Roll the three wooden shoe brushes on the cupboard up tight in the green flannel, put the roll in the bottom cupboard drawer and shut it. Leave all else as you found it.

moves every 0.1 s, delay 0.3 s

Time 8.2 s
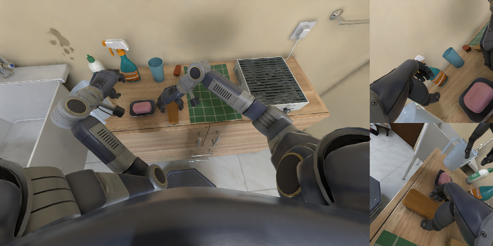C564 R485642334500600500401500488068t515505624i521588626m504588625r488589622l473591609e573607300 L435611341495588548477545414043t515482624i521424625m504424625r488423622l473421609e471625253 E495564

Rm500488500r500488500l500488500
Rt500511500i500489500m500488500r500488500l500488500
Rt500497500m500495500r500495500l500495500
Ri500494500m500500499r500495500l500496500
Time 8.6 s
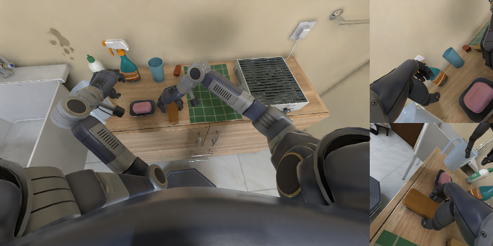C564 R485642334500600500401500488055t515512625i521582626m504581625r488582622l473582609e573607299 L435611341495588548477545414043t515482624i521424625m504424625r488423622l473421609e471625253 E495564

Rt500504499i500498499m500499499r500499500l500497500
Rt501515498i500494499m500497499r500498500
Rt501523496i500491498m500494499r500497499
Rt501522496i500488498r500496499
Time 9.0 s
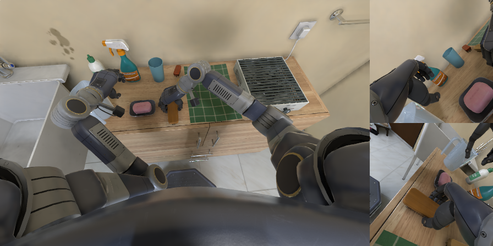C564 R485642334500600500401500488048t515512625i521574626m504575625r488573622l473574609e573607300 L435611341495588548477545414043t515482624i521424625m504424625r488423622l473421609e471625253 E495564

Rt501522496i499486497m500493499r500495499l500498500
Rm500493499
hold
Rt500522496
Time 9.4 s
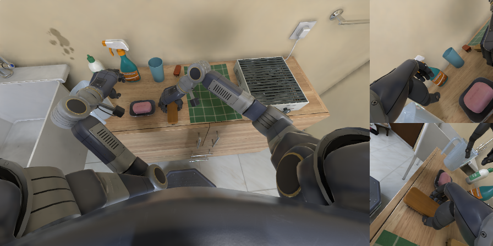C564 R485642334500600500401500488043t516516624i521574625m504574625r487573622l473572609e573607299 L435611341495588548477545414043t515482624i521424625m504424625r488423622l473421609e471625253 E495564

hold
R501496500
R506479504500506500500e507492505
R512464508500512500500
R518469511500517500500
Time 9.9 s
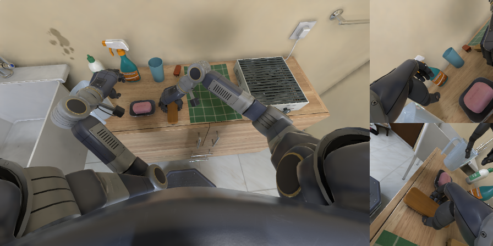C564 R485642334500600500401500488043t516516624i520574625m504573625r487572622l472570609e573607299 L435611341495588548477545414043t515482624i521424625m504424625r488423622l473421609e471625253 E495564

R522483514500521500500
R525493517500525500500
R527497518500527500500
R529499519500528500500t499522495
